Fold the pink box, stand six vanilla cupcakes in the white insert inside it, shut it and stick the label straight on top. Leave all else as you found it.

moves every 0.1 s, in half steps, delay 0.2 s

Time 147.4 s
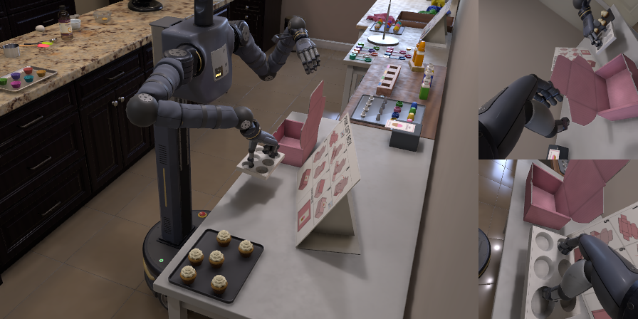C531 R526713609500600500578500562078t515503625i523598626m507595625r490542556l478542551e435648562 L574671712534586462509537592032t515477624i521430625m504429625r488429621l472427609e538702790

R546482594
R547486591502498499500
R546494594
R547498596i501495501m499494500
R549500599
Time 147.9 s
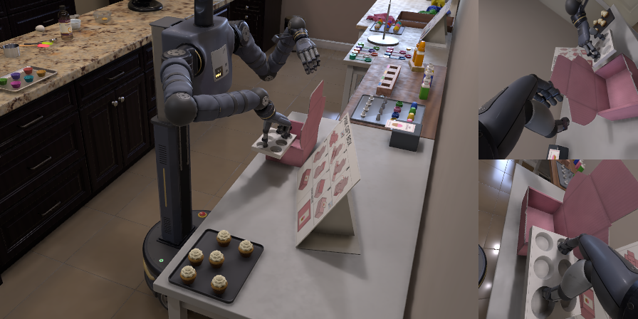C531 R538708634500600500578500563078t515503625i523597626m507595625r490543556l478542551e462647561 L574671712534586462509537592032t515477624i521430625m504429625r488429621l472427609e538702790

R550502601500500500500e615508547
R545502597500498500500e606506555
R543502589e594504557
R539504575
R535508556
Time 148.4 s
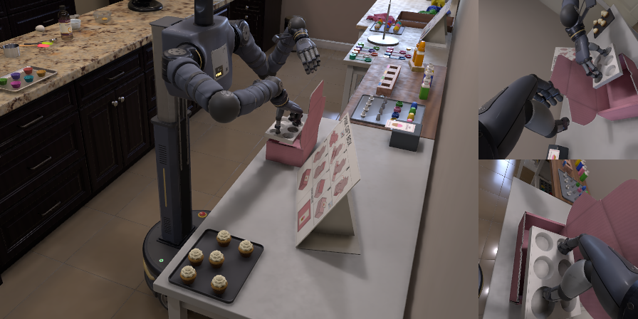C531 R551708660500600500577500564078t515503625i523597627m507595625r490543556l478542551e493649572 L574671712534586462509537592032t515477624i521430625m504429625r488429621l472427609e537702790

R527524525
R519548500
R509566492
R503574493
R499578498
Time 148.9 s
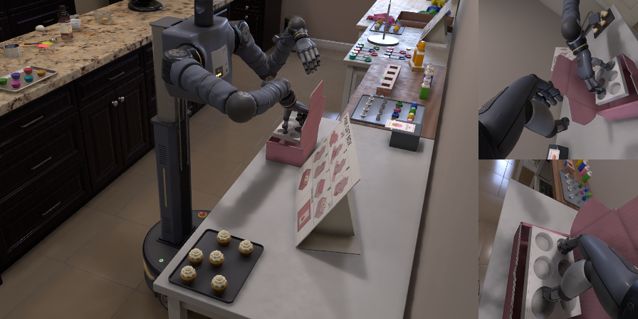C531 R559715669500600500577500564078t515503625i523597627m507595625r490543556l478542551e505654582 L574671712534586462509537592032t515477624i521430625m504429625r488429621l472427609e538702790

R500574500
R498560501e498532508
R500540500
R500520500
hold
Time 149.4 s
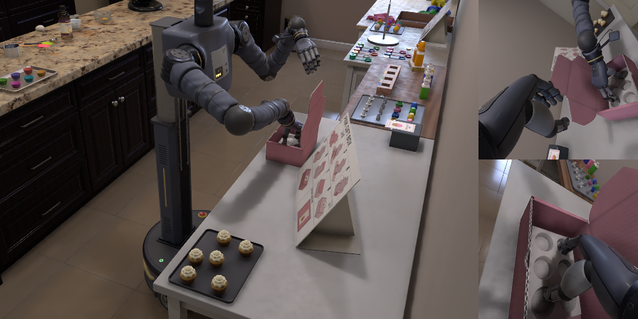C531 R559735669500600500577500564078t515503625i523597627m507595625r490543556l478542551e504666584 L574671712534586462509537592032t515477624i521430625m504429625r488429621l472427609e538702790

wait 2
R499502498t500508500i501497500m499496500
Rt500503500i500499500m500499500
Rt500499500i500501500m500501500
Rt500498500m500502500
Rt500497500i500502500m500503500
Rt500497500i500503499m500503500
Ri500503499m500503500
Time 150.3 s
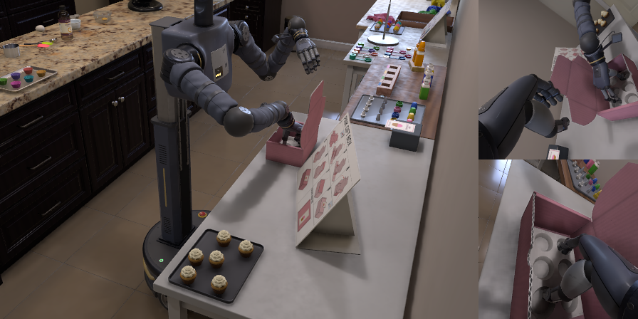C531 R559735669501600500577500564083t515499624i523599626m507597625r490543556l478542551e504667584 L574671712534586462509537592032t515477624i521430625m504429625r488429621l472427609e538702790

Rm500503500
Ri500501500
Ri500498501m499503501
Ri500495501
Ri500494501
Ri500497500
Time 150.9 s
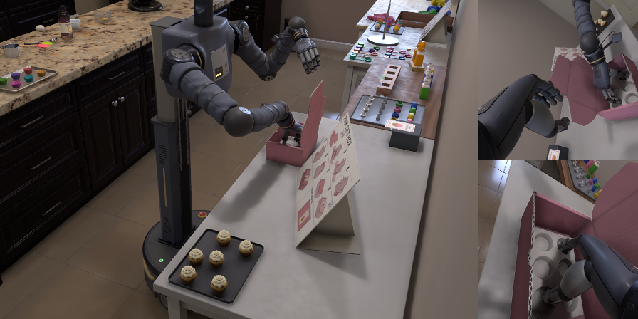C531 R559735669500600500577500564087t515498624i523601626m507599625r490543556l478542551e504667584 L574671712534586462509537592032t515477624i521430625m504429625r488429621l472427609e538702790

Ri500497500
R500496500i501502499r500497510l501498509
R500474500t500498500i501500499m500498500r500498507l501498506
R500446500m500497500
R495418496r500500502l500500502
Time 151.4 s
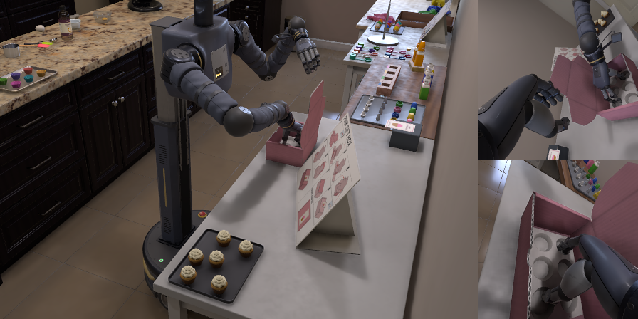C531 R559734669500600500577500564087t515498624i523598626m506601625r490541561l479540555e504667584 L574671712534586462509537592032t515477624i521430625m504429625r488429621l472427609e538702790

R489402490r500499503
R484414477r500500502e483440475
R476438468r500500502l500500501e473448472
R467464454499504503500
R460482442499506503500
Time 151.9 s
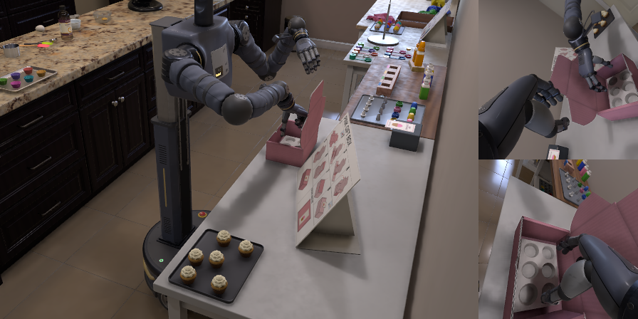C531 R556713665500600500577500564087t515496624i524597625m506598625r490540565l479539559e502654579 L574671712534586462509538592032t515477624i521430625m504429625r488429621l472427609e537702790

R453488430499506503500
R447490425499506503500
R443490418499506503500
R441492414499506503500e388484459
R438492411499506503500e379484467
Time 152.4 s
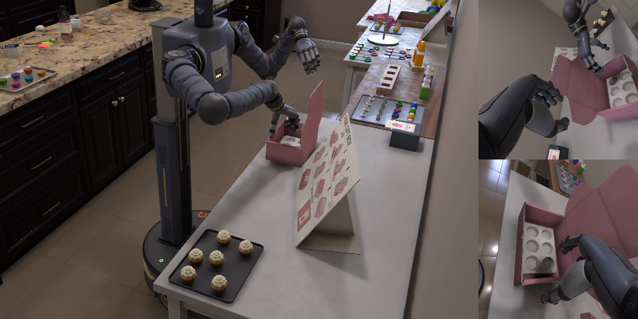C531 R543708646499600499581502559087t515496624i524597625m506598625r490540566l479539559e479648566 L574671712534586462509538592032t515477624i521430625m504429625r488429621l472427609e538702790

R439492408499504503500e375486476
R438494407499504503500e372492487
R440494406499506503500t500501500i500499500
R442496406499506503500t500508501i500495501m500496500r500500499
R445496407500506504500t500503500i500496500m500497500r499500500
